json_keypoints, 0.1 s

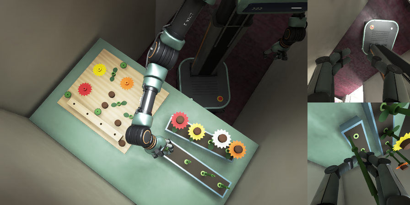R 589 -386 184, 20 46 -86, -55 78 29, 0, tips 0 -11 145, 12 8 147, -12 4 145. L 55 253 -12, 0 3 -100, 1 -100 -3, 39, tips 0 29 145, 12 -28 147, -12 -28 147. Base. Camera 628 -449 1168, -25 1 -97, 2 100 1
{"right": {"points": [564.1, -441.5, 287.4, 594.1, -393.7, 181.0, 583.0, -378.1, 186.8], "thumb": [0.0, -10.6, 145.3], "index": [11.5, 8.3, 147.0], "middle": [-11.5, 4.0, 144.7]}, "left": {"points": [54.3, 249.7, 108.0, 55.0, 223.5, -12.8, 54.4, 282.9, -11.1], "thumb": [0.0, 28.8, 145.4], "index": [11.5, -27.8, 146.7], "middle": [-11.5, -27.8, 146.7]}, "base": [0.0, 0.0, 0.000]}

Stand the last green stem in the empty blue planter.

{"right": {"points": [564.4, -417.3, 284.3, 590.8, -368.4, 177.4, 579.9, -352.9, 183.7], "thumb": [0.0, -6.1, 143.5], "index": [11.5, 2.2, 144.5], "middle": [-11.5, 4.6, 145.2]}, "left": {"points": [54.7, 250.4, 107.8, 55.3, 224.0, -13.0, 54.6, 283.6, -11.3], "thumb": [0.0, 29.4, 146.1], "index": [11.5, -28.0, 147.0], "middle": [-11.5, -28.0, 147.0]}, "base": [-0.1, 0.0, 0.000]}
